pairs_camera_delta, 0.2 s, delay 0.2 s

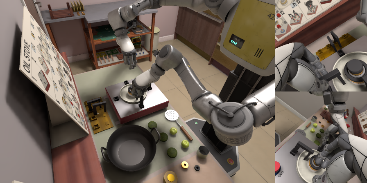R -40 -144 865, -1 72 69, 42 63 -65, 25, tips 15 31 135, 25 72 135, 7 71 135, -11 44 71. L 12 9 795, -7 66 75, 90 -28 33, 7, tips 16 -38 134, 25 -61 136, 7 -61 135, -11 -47 60. Base. Camera 699, 1 -72 -69

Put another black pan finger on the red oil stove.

R: position x=-44 y=+46 z=-22 rotation rx=+0.0 ry=+0.4 rz=+0.3 grip=-14 thumb thumb_x=+2 thumb_y=+13 thumb_z=-4 index index_x=-1 index_y=-6 index_z=-2 middle middle_x=+0 middle_y=-6 middle_z=-3 ring ring_x=+0 ring_y=+0 ring_z=-2 | L: position x=-1 y=-1 z=-2 grip=+3 thumb thumb_x=+0 thumb_y=+1 thumb_z=+0 index index_x=+0 index_y=-2 index_z=+0 middle middle_x=+0 middle_y=-2 middle_z=+0 ring ring_x=+0 ring_y=+0 ring_z=+0 | base forward=+0 left=+0 turn_left=+0.0
